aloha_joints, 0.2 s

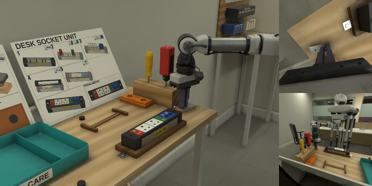R joints 47 95 -90 104 -85 89 -130, 738 44 829, 0 0 -100, -13 99 0, 8. Torso joints 543. Base. Camera -115 748 1281, 80 -48 -35, -51 -86 1
[0.822, 1.655, -1.563, 1.814, -1.491, 1.555, -2.276, 0.07, 0.543, 0.000, 0.000, 0.000]

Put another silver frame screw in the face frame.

[0.818, 1.681, -1.532, 1.812, -1.458, 1.579, -2.272, 0.05, 0.543, 0.000, 0.000, 0.000]
